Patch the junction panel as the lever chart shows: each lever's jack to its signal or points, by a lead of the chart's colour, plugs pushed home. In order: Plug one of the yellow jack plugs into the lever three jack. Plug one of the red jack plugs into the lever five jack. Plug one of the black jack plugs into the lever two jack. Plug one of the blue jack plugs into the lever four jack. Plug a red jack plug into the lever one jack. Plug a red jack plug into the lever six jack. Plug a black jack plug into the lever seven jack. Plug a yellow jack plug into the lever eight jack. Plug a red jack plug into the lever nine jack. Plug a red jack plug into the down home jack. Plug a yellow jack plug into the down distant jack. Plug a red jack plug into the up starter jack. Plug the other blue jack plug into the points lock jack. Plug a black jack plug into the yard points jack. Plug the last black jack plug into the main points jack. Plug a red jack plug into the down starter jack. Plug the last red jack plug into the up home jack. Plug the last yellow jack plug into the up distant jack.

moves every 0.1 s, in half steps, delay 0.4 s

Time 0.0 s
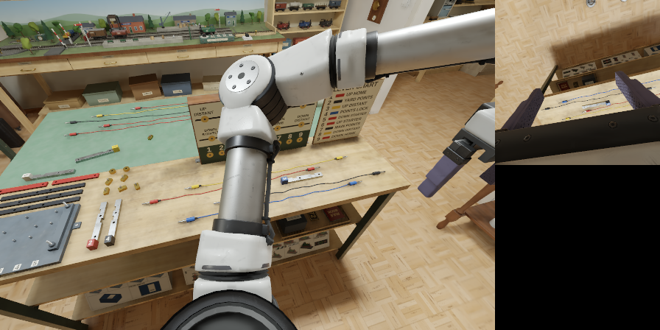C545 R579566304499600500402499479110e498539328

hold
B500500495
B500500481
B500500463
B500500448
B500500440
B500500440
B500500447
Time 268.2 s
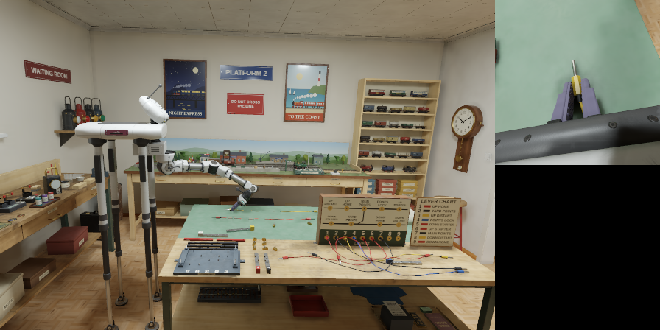C512 R474692760430571496494500600013e435616785

R484368498498464504500e467404537
R480366498498458506500e457416541
R478366498498456506500e451428543
R478366498498454506500e443428541
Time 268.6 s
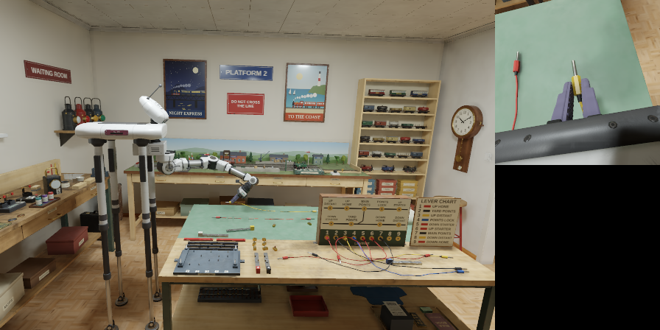C512 R474677760430571492489500599013e433608790

R480366496496454506500
R480366496494454506500
R480366498494456508500
R480364498492458508500
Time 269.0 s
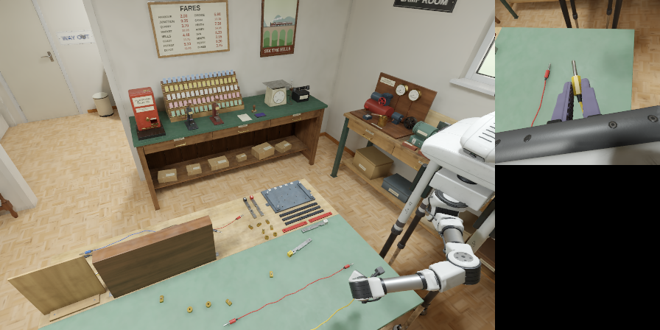C537 R637763398549569554574500433013e694707379

R518364509512460496500e565476494
R518364509515462495500e561502488
R517366507519464497500e555512488
R517364507520464498500e548502494
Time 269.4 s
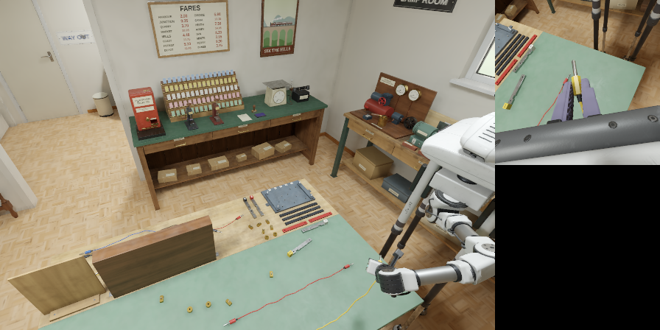C537 R641735400530565570592500460013e709693378

R516362509522466498500e543502496
R516362509524466499500e535512493
R515364506526468500500e531504498
R515362506527470502500e528500501
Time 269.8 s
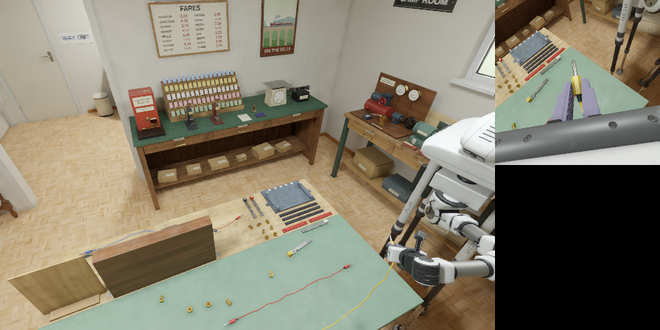C537 R644706402511557581599501487013e722690377

R516360509526470504500e527494502
R515360506526470504500e521496502
R515360506527470507500e522490505
R513360505527470509500e517492505
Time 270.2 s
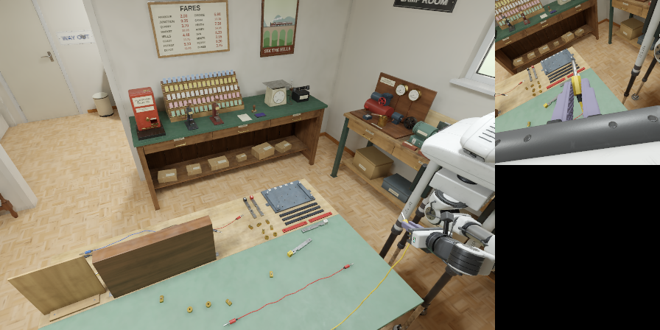C537 R647678404490543590599500511013e730690376

R515362506527470509500e517486507
R514374503524474510500
R512392503521478511500e510486508
R506422502516482509500e503494503
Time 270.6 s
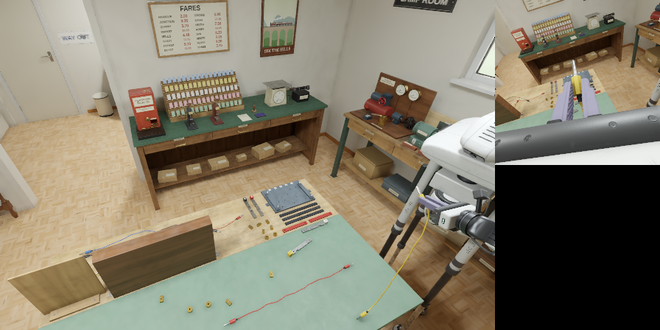C537 R650648406469526592595500532013e735688377

R503452499511488505500e504496502
R501478498
hold
hold
